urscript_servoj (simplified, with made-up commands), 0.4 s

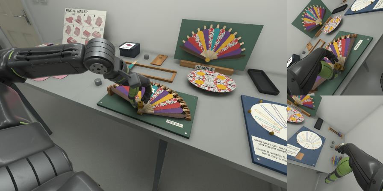R joints 143 63 -97 85 97 -98 22, 439 -385 1163, 0 0 -100, 100 0 0, 96, tips 15 -12 123, 21 106 124, 4 106 125, -13 107 122, -28 104 102. L joints -28 101 49 137 86 -69 47, 365 261 933, -1 0 -100, -98 22 0, 27, tips 15 -26 125, 24 -68 125, 6 -68 125, -10 -40 66, -22 -39 59. Torso joints 272. Base. Head 35 40. Camera 89 50 1251, 63 44 -64, 58 -82 0
right: servoj([2.4977, 1.0936, -1.6968, 1.4808, 1.6906, -1.7069, 0.3882])
right: rq_move(0)
right: set_thumb([0.015, -0.012, 0.123])
right: set_index([0.021, 0.106, 0.124])
right: set_middle([0.004, 0.106, 0.125])
right: set_ring([-0.013, 0.107, 0.122])
right: set_little([-0.028, 0.104, 0.102])
left: servoj([-0.4924, 1.7648, 0.8507, 2.3974, 1.4984, -1.2082, 0.8122])
left: rq_move(184)
left: set_thumb([0.015, -0.026, 0.125])
left: set_index([0.024, -0.068, 0.125])
left: set_middle([0.006, -0.068, 0.125])
left: set_ring([-0.010, -0.040, 0.066])
left: set_little([-0.022, -0.039, 0.059])
set_torso([0.272])
set_base([0.000, 0.000, 0.0000])
set_head([0.6163, 0.6932])

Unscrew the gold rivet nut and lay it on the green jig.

left: servoj([-0.5507, 1.7428, 0.8283, 2.1497, 2.0215, -1.0950, -0.2966])
left: set_little([-0.021, -0.039, 0.060])
